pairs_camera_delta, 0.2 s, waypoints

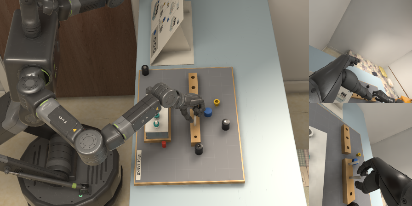R 149 51 1932, 30 75 59, 65 -61 44, 21, tips 15 29 124, 24 65 125, 6 65 125, -10 40 66, -21 39 60. L 61 -501 1979, 24 88 -42, -97 19 -14, 96, tips 15 12 123, 21 -106 124, 4 -106 125, -13 -107 122, -28 -104 102. Base. Camera 1637, -7 -63 -77

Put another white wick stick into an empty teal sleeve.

R: position x=+0 y=+0 z=+0 rotation rx=+0.0 ry=-0.1 rz=+0.0 grip=-9 thumb thumb_x=+0 thumb_y=+5 thumb_z=+0 index index_x=+0 index_y=-4 index_z=+0 middle middle_x=+0 middle_y=-4 middle_z=+0 ring ring_x=+0 ring_y=+0 ring_z=+0 little little_x=+0 little_y=+0 little_z=+0 | L: position x=+0 y=+0 z=+0 | base forward=+0 left=+0 turn_left=+0.0
